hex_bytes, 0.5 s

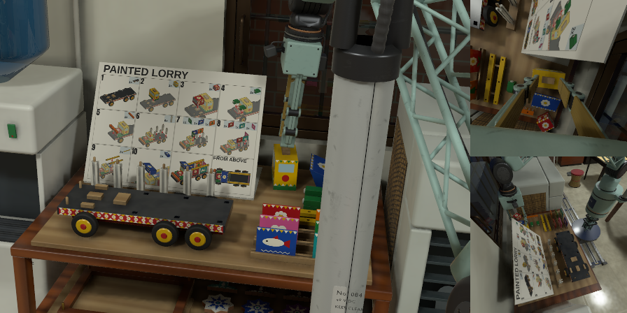R 155 612 1574, -8 100 1, 1 -1 100, 56. Camera 756, 2 40 92, 100 -4 0

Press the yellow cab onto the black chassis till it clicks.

7E77FC935800800800AE6
